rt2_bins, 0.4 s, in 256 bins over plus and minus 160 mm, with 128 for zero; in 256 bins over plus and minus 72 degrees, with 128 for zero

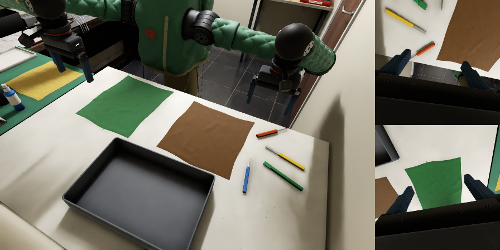R 723 56 1028, 0 0 -100, 0 -100 0, 110. L 510 644 974, 0 0 -100, 0 -100 0, 110. Base. Camera 1094 620 1404, -64 -28 -72, -44 90 4

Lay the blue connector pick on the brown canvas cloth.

0 127 129 128 128 128 128 0 139 130 120 128 128 129 93 128 128 128
